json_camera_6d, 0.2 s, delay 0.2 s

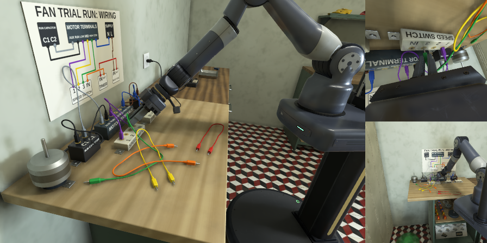R -174 -4 717, -72 69 -1, 41 42 -81, 10. Base. Camera 388, 6 -89 -44
{"arm": {"position": [-0.174, -0.004, 0.717], "rotation": [0.556, 0.585, 0.590, 0.412, 0.422, -0.807], "gripper": 0.010}, "base": [0.000, 0.000, 0.000]}

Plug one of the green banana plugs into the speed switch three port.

{"arm": {"position": [-0.174, 0.004, 0.720], "rotation": [0.556, 0.583, 0.592, 0.412, 0.425, -0.806], "gripper": 0.000}, "base": [0.000, 0.000, 0.000]}
